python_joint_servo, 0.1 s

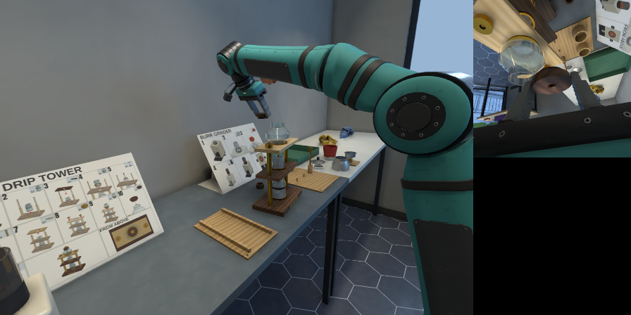R joints 21 10 68 -33 100 84, 649 -360 364, -20 -50 -84, 93 -38 0, 55. Camera 263 397 443, 54 -79 -29, -83 -55 -6
arm.servo_j([0.373, 0.177, 1.182, -0.584, 1.751, 1.468])
arm.gripper.move(0.055)

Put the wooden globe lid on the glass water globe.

arm.servo_j([0.402, 0.098, 1.263, -0.582, 1.739, 1.449])
arm.gripper.move(0.045)
